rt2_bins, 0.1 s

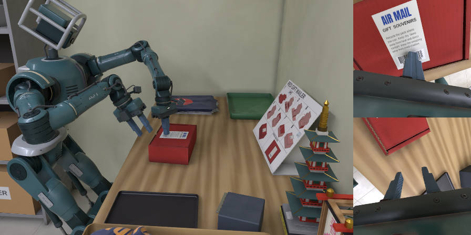R 467 -186 163, 50 11 -86, 85 -25 46, 41. L 512 -7 88, 9 -7 -99, -51 -86 2, 0. Base. Camera 785 -1233 617, -17 92 -35, 98 18 -1

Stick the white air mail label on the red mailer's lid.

0 128 128 128 128 128 128 160 126 137 140 126 125 128 220 128 128 128
